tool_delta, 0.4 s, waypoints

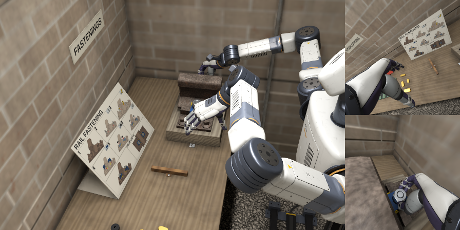R 96 1064 1444, -31 94 -15, -45 0 89, 30, tips 9 25 123, 25 71 125, 5 70 124, -10 43 56, -22 42 51. L 65 823 863, 0 100 0, 100 0 -6, 96, tips 15 12 123, 21 -106 124, 4 -106 125, -13 -107 122, -28 -104 102. Base. Camera 1223, -4 66 75, 100 6 0

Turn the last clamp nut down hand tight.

R502501501515499460485t517525492i496484495m500490496r500499500l501499501 L500499500 B500500500
